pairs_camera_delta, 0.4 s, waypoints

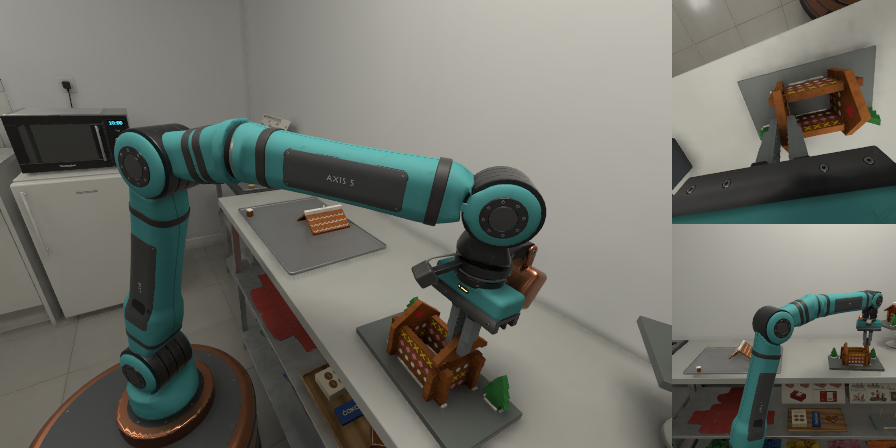R 188 180 462, -5 91 42, -44 -40 81, 11. Camera 473, 5 -91 -42

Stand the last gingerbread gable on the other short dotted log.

position x=-1 y=+0 z=+1 grip=-11
